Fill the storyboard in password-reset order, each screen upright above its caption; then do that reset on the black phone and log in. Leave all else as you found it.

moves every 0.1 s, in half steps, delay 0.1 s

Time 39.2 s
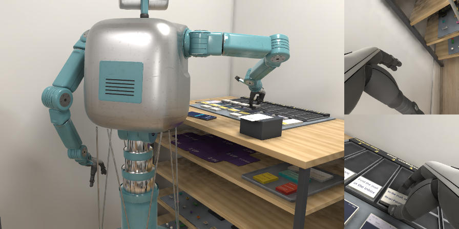C513 R610585669490592538583487554017t516524624i515569625m506544566e604510573 L411670621505599513467514407096t515512623i521394624m504394625e386561567

R496504502500502510500t500501500i500499500e500498502
R502504502499502516500t501499500i500501500
R502504502499500514500t501498500
Rt501498500i500502500
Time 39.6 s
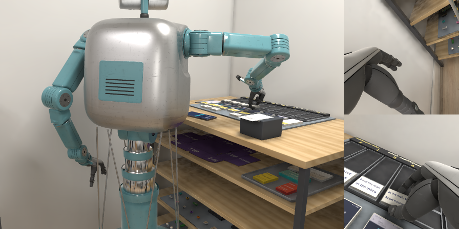C513 R610586669483591538584494553019t515523624i515571625m506544566e604510573 L411670621505599513467514407096t515512623i521394624m504394625e386561567

R500500500t500497500i500502500
Rt500495500i500505500m500500501
Rt500496500m500499504
Rm500500505
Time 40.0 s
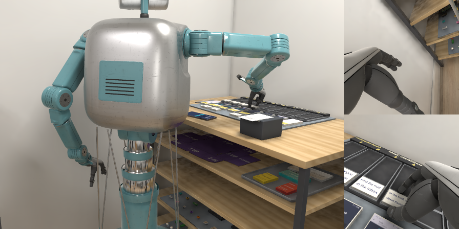C513 R610586669482591538584494554025t516519624i515575626m506544568e604510573 L411670621505599513467514407096t515512623i521394624m504394625e386561567

Rt500499500m500500505
R500490496498500500500m500500504
R500472492
R499460472496502498500
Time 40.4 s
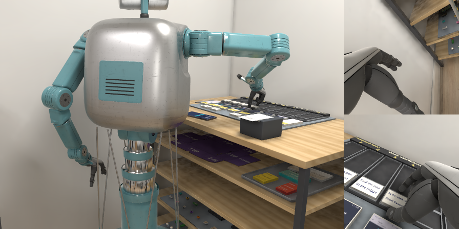C513 R610583668482591537584495554026t516518624i515576626m506543573e604509571 L411670621505599513467514407096t515512623i521394624m504394625e386561567

R498462444492502496500m500500501
R497472418488502496500t500502500i501497500
R498484404488502496500t500507499i501493499m500500499
R498492398486502495500t500502500i500498500m500501500
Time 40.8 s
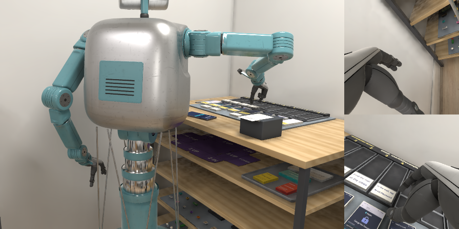C513 R610577653486594531585495552023t516520624i516573625m506543574e602508556 L411670621505599513467514407096t515512623i521394624m504394625e386561567

R498496396486502493500t499500500i499501500e470514405
R498498396486502493500m500500501e464518404
R496500396486502495500t500498500e456520406
R496500396486502495500
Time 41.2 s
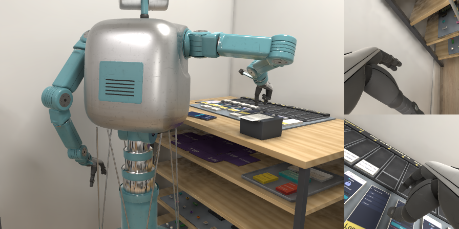C513 R609576630491597522586496551024t515520624i515574625m506544574e595512536 L411670621505599513467514407096t515512623i521394624m504394625e386561567

R498502396486500495500
R498502396484502495500
R498502396484502495500
R498504396486502493500e429490427
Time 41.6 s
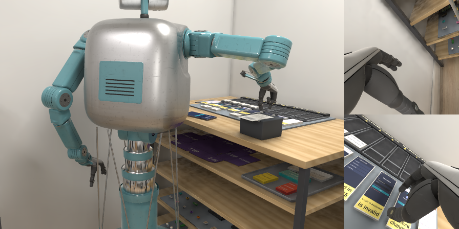C513 R609577608495599512586499551024t515519624i515574625m506544574e583511519 L411670621505599513467514407096t515512623i521394624m504394625e386561567

R498504396486502493500e425484431
R498506400486502495500e428478443
R498508410488502496500
R499512426490502496500
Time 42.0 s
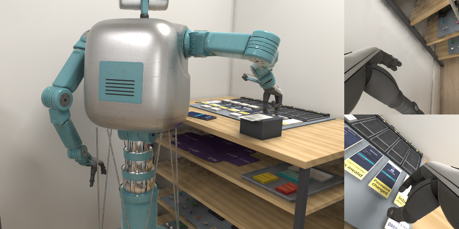C513 R609578587499600503587499550024t515519624i515574625m506544574e568507506 L410670621505599513467514407096t515512623i521394624m504394625e386561567

R498518446
R499516468496500500500
R501510486
hold
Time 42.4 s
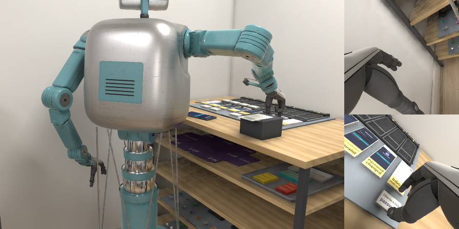C513 R609581579500600500587500549024t515519624i515574625m506544574e563505503 L411670621505599513467514407096t515512623i521394624m504394625e386561567

hold
hold
R500514502
R500530502
R500532500e512508506
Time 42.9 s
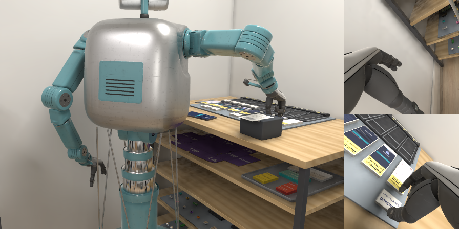C513 R609583579500600500587500549024t515519624i515574625m506544574e564507504 L410670621505599513467514407096t515512623i521394624m504394625e386561567

R498524500t500503500i500497500e512498506
R498516500t500505500i500495500
R500508500i500495500
Rt500504500i500495500
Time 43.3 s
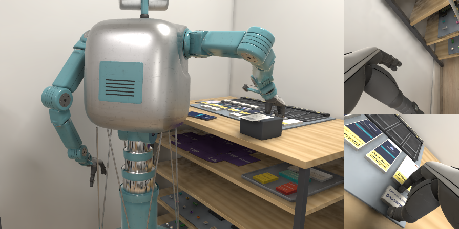C513 R609587579500600500587500549020t515522624i515571625m506543574e565507505 L410670621505599513467514407096t515512623i521394624m504394625e386561567

Rt500499500i500498500
Rt500503500i501495499m500500499
Rt500507499i501492498m500500497
Rt500510498i501490498
Ri501491498m500500497
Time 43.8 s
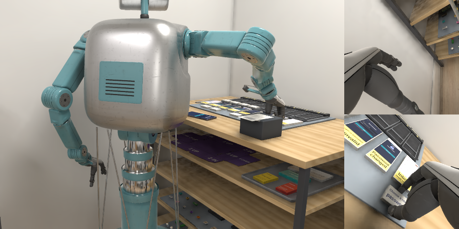C513 R609588579500600500587500549017t515523624i515568625m506543572e565507505 L411670621505599513467514407096t515512623i521394624m504394625e386561567

Rt501511498i501490498m500500497
R500492502m500500497
R500476504m500500497
R503462518m500500497
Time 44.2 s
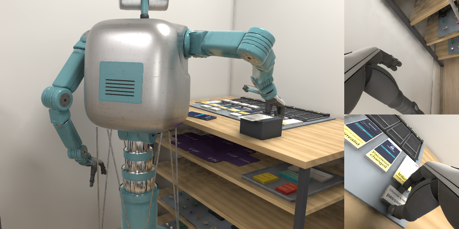C513 R609586579500600500587500549016t515524624i515568625m507544569e565506505 L411670621505599513467514407096t515512623i521394624m504394625e386561567

R506458542500500498500
R511464573500498496500m500500497
R514474593498498494500
R516484605496498494500
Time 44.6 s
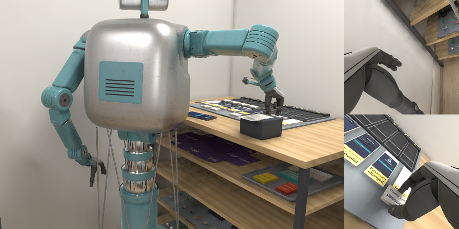C513 R610579590502600500587499550016t515524624i515568625m507544566e576506512 L411670621505599513467514407096t515512623i521394624m504394625e386561567

R516490609496498492500m500501498
R516494611498496492500
R514494609498496492500
R514496609498498492500
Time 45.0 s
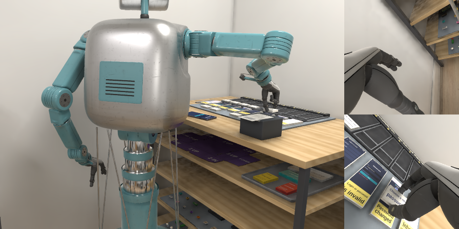C513 R614577612507600498585495552017t515524624i515568625m507545563e594509533 L411670621505599513467514407096t515512623i521394624m504394625e386561567

R516498609498498492500
R516500609498496492500
R514502609496496492500
R514506605498498492500e521494613
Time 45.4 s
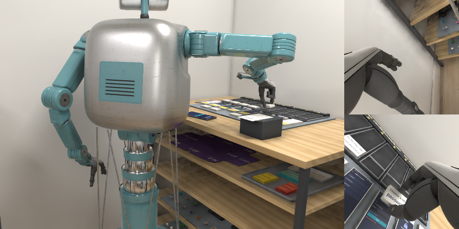C513 R617576635512599496584492554017t515524624i515568625m507545563e603509557 L411670621505599513467514407096t515512623i521394624m504394625e386561567

R512512595498498494500
R511518575
R506532544
R503530520
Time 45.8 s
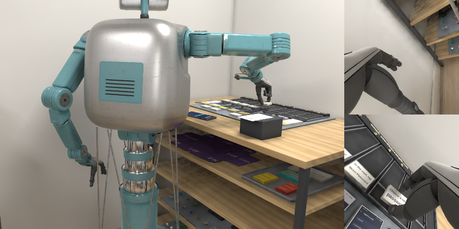C513 R619580653515599494583490555017t515524624i515568625m507545563e604509575 L410670621505599513467514407096t515512623i521394624m504394625e386561567

R502516506
hold
hold
hold
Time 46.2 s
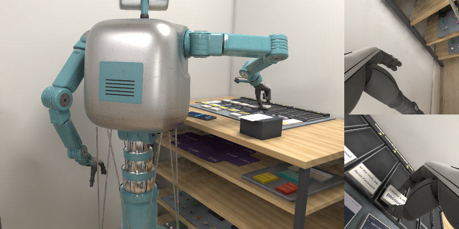C513 R620583655516599495583490555017t515524624i515568625m507545563e604510576 L411670621505599513467514407096t515512623i521394624m504394625e386561567

R500508498502500498500
R500516500502498496500
R500514500
R498506500
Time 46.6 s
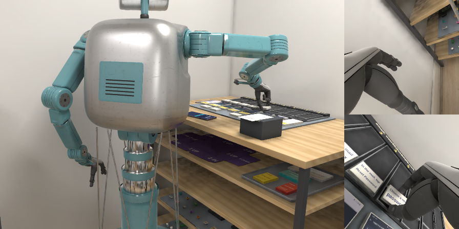C513 R620585655517598496582488555017t515524624i515568625m507545563e604510576 L411670621505599513467514407096t515512623i521394624m504394625e386561567

R494502502
R492502502500500502500t501508498i501492498
R496502502500502510500t500502500i500497500
R502502502497502516500t500499500i500501500
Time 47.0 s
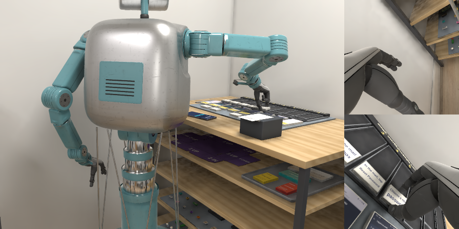C513 R619585655515599496583490555017t515524624i515569625m507545563e604511577 L411670621505599513467514407096t515512623i521394624m504394625e386561567

R504500502497502514500t500499500i500501500
R502498502500500506500t500498500i500502500
R500500500t500498500i500502500
Rt500495500i500506500m500500502
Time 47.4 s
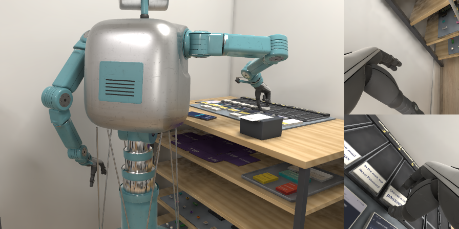C513 R619585655509599495584495555021t515522624i515571626m507545563e604510576 L411670621505599513467514407096t515512623i521394624m504394625e386561567

Rm500499506
Rm500498507
Rm500499507
R496488500m500500505
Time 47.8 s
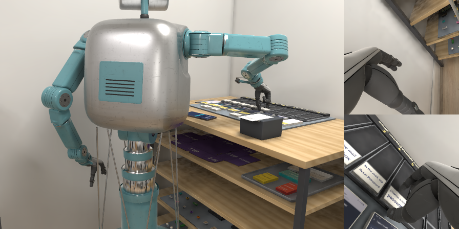C513 R619585655509599495584495555027t515518624i514576626m507543570e604510576 L411670621505599513467514407096t515512623i521394624m504394625e386561567

R490468502i501500500m500501504
R470458509
R437464519502500502500
R411476528502498504500t500503500i500497500
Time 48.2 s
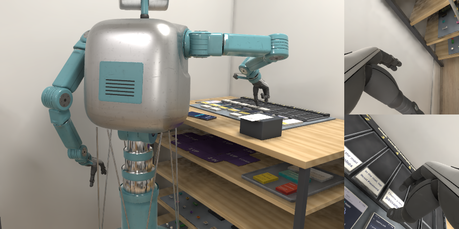C513 R612578657508600496584495554027t515517624i515576626m507544574e604509577 L411670621505599513467514407096t515512623i521394624m504394625e386561567

R397486530502498504500t501507499i500493499m500500498e494492552
R393494532502498504500t501502500i500498500m499500500e489492564
R391498532502498504500i500501500e485498571
R391502532502500504500m500500501e481504575
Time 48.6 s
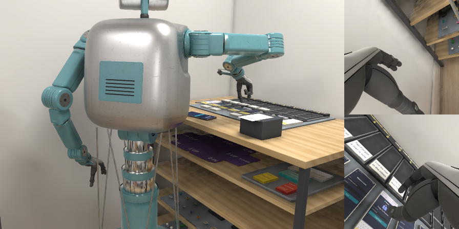C513 R590576663506600498583497556022t515521624i515573625m506544574e602508589 L411670621505599513467514407096t515512623i521394624m504394625e386561567

R391502532502500504500t500498500e475508579
R391502532502498506500e469510579
R391506532e463510583
R395508530502498504500e457512580
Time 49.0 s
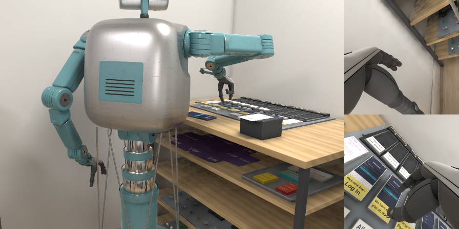C513 R567577670503600499583499556025t515519624i515574625m506544574e595510606 L411670621505599513467514407096t515512623i521394624m504394625e386561567

R403508530502498504500e453512574
R419512525502500504500
R441518516
R466518509
